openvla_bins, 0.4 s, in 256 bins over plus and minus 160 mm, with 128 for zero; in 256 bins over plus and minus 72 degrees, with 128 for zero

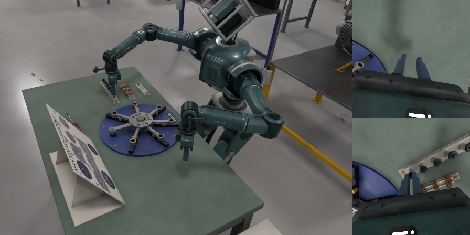R -354 -149 1652, -4 80 60, -26 -59 76, 8. L 39 146 1162, -4 80 60, -8 60 -80, 28. Base. Camera 955, 4 -80 -60

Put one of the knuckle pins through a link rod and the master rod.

143 98 84 128 128 128 0 128 128 128 128 128 128 64 128 128 128
